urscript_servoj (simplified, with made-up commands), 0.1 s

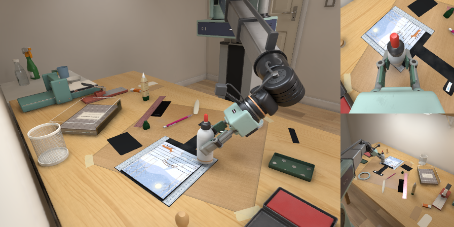R joints -46 75 223 226 -52 -77 -81, 796 516 62, 58 -50 -64, -64 -77 0, 34. Torso joints 702. Camera 1151 822 382, -56 -70 -44, -76 64 -5
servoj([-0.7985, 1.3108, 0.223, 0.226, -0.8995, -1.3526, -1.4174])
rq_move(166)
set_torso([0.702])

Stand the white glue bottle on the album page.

servoj([-0.7985, 1.3097, 0.223, 0.226, -0.8996, -1.3520, -1.4163])
rq_move(173)
